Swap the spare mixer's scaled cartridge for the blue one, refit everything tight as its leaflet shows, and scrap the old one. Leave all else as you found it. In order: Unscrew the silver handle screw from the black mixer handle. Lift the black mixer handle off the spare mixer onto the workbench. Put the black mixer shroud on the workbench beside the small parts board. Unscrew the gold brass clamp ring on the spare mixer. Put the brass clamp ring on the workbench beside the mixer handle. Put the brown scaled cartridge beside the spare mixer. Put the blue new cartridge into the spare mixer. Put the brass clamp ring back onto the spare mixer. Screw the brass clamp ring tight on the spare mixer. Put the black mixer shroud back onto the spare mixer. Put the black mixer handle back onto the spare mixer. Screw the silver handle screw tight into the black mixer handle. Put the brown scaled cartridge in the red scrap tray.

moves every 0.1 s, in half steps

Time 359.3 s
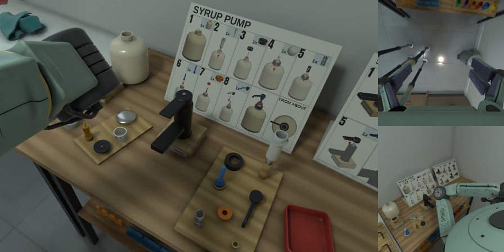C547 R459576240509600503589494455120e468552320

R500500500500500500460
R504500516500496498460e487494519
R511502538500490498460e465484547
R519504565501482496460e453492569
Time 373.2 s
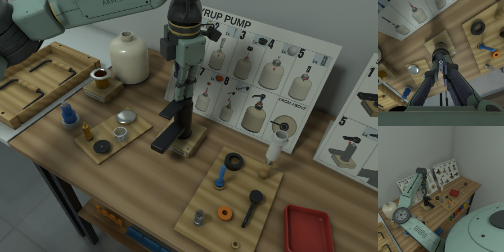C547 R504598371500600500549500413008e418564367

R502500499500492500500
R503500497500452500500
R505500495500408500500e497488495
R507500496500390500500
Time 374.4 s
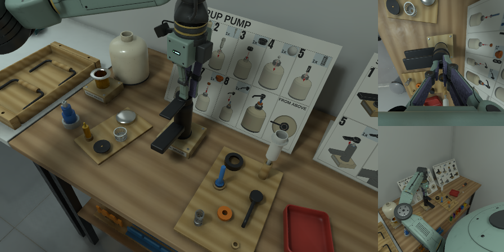C547 R507598371500600500550500587007e419556363

R503500505500386500500
R500500506500386500500
R499500506500386500500
R499500506500382500500
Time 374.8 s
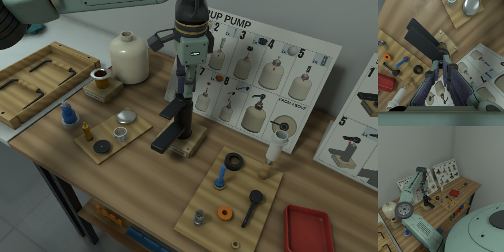C547 R507598373500600500466500594007e419553362

R497500503500386500500e499506504
R497500503500386500500
R495500503500386500500
R496500501500384500500e495504503
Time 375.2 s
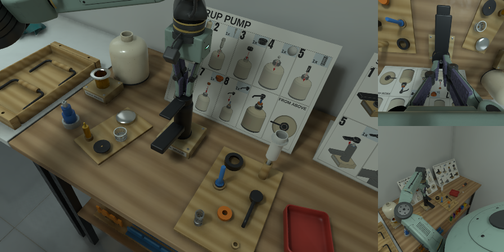C547 R506598374500600500406500535007e418552362

R494498499500384500500
R494498499500384500500
R495498497500386500500e493502502
R495498495500386500500
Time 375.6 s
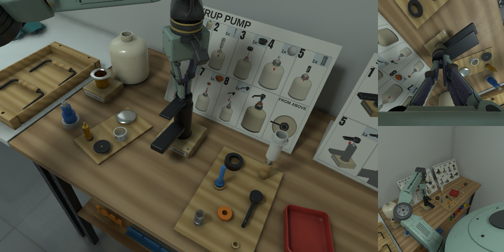C547 R505598374500600500414500450007e417553363

R497498495500394500500
R499498496500432500500e498484493
hold
hold
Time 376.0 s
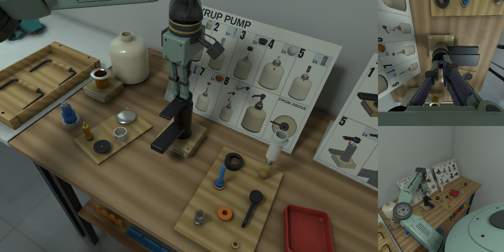C547 R504598373500600500449500414007e416551362

hold
R502500499498500500515
R502500499498500500508
R500500500
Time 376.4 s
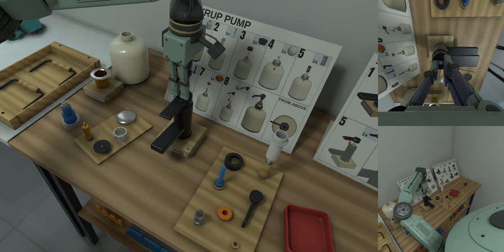C547 R505598373500600499450499414014e416551362

hold
R500500502500526500500
R503500505500574500500e503514505
R505500505500604500500
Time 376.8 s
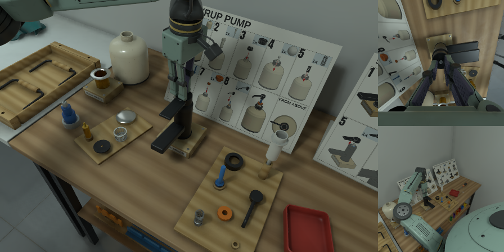C547 R505598373500600500429499429016e417552362

R505500503500614500500
R506502501500614500500e507520506
R506502500500614500500
R507500498500614500500e510514502
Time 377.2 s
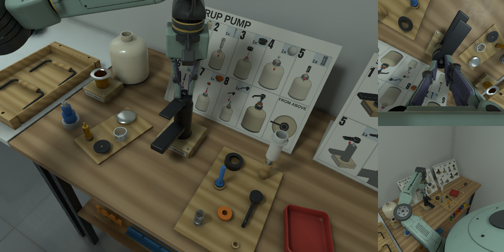C547 R506598374500600500400500509016e419557364

R507500498500612500500
R505500497500614500500
R503502497500614500500e505516503
R503502495500612500500
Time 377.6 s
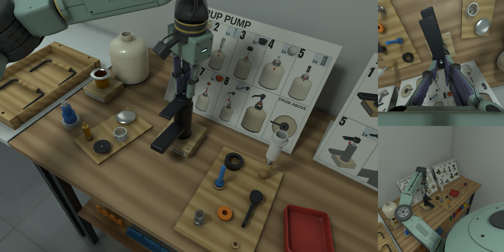C547 R507598373500600500442500582016e421561365

R504500493500614500500e503514503
R501500494500614500500e501510502
R500502494500614500500
R498502493500616500500e498500501
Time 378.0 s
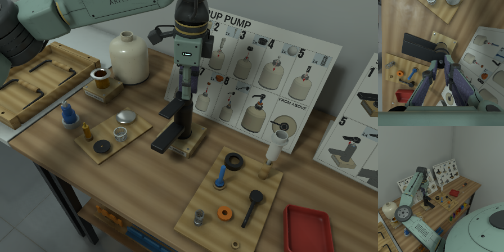C547 R507598372500600500526500597016e422564366

R498500493500612500500e492486498
R497500495500614500500e494496500
R494500499500614500500
R494500499500614500500e493500502
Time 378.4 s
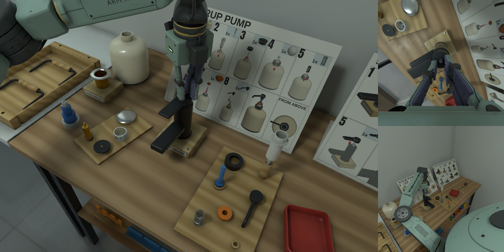C547 R507598371500600500591500542016e421564366

R494502499500612500500e490484498
R494500500500614500500
R493500502500616500500e497512505
R495502503500614500500e492494500
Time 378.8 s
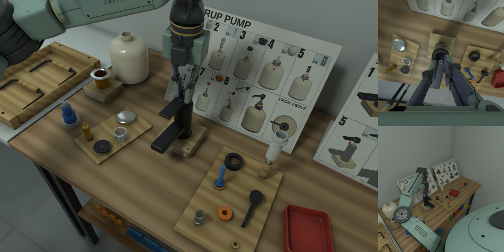C547 R505598371500600500591500458016e419564366

R495502503500614500500e494488499
R495500503500588500500
R499500504500544500500
hold
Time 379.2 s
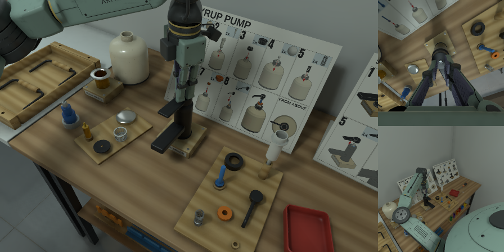C547 R505598371500600500549500413016e418563366

hold
R500500500500498500484
hold
hold
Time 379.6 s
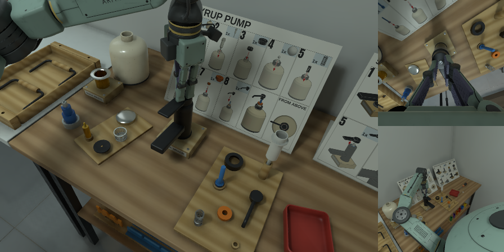C547 R505598371500600500549500413011e418563366

hold
R500500498
hold
R500500498500492500500
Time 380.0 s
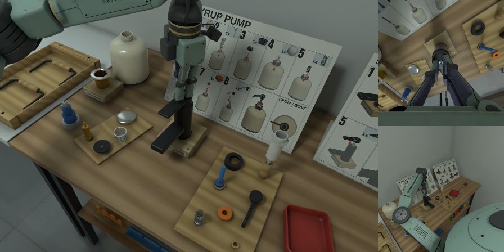C547 R505598371500600500550500413008e418563366

R501500496500452500500e499490498
R503500495500410500500
R505500495500390500500e500482494
R505500495498384500500
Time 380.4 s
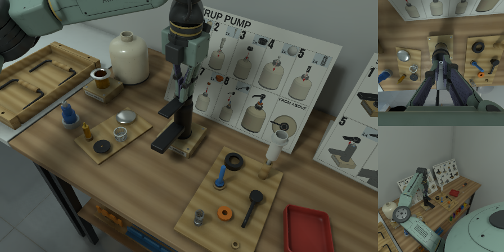C547 R505598371500600500589500454007e418561366

R507500498498386500500e500480492
R507500498500388500500
R506500500500386500500e502478490
R506500500500386500500
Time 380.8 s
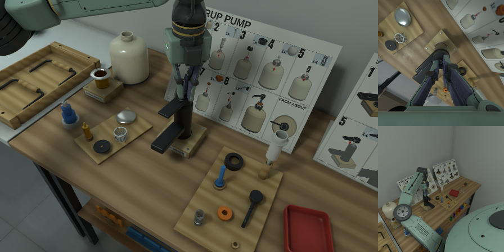C547 R506598371500600500592500538007e418556364

R506500501500386500500e502478490
R505500503500384500500
R505500503500386500500
R503500505500386500500e502500499
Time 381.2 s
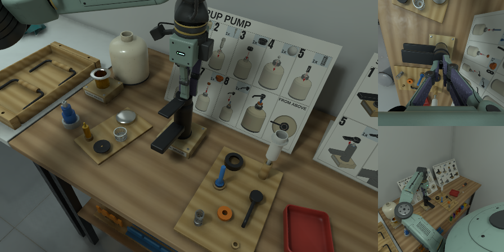C547 R507598372500600500530500595007e419553362

R503500505500386500500
R501500504500386500500e501504502
R499500504502384500500
R499498504500386500500
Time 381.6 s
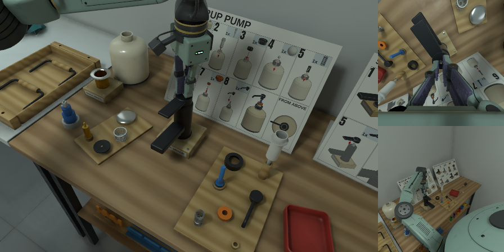C547 R507598373499600500446500584007e419553362

R497498503500386498500e495504503
R495498503500384498500
R496498501500386500500
R496498501500386500500e498502501
